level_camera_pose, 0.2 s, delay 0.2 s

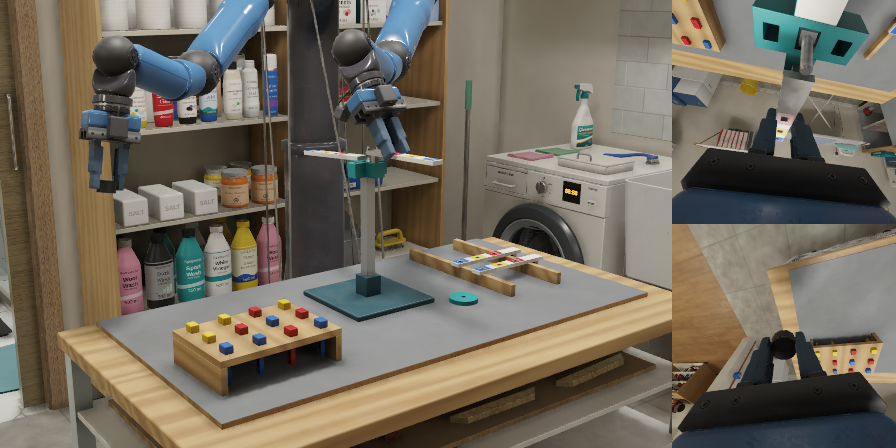R -406 330 1536, -7 97 -25, 83 20 52, 33. L 108 289 1618, 35 79 -50, 82 0 57, 23. Base. Camera 612, 0 26 97, 100 0 0
R399583634493597475583520552033 L527572654535579450582500557023 B500500500

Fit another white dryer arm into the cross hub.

R399582634493597475583520552021 L527576654534580451582501557012
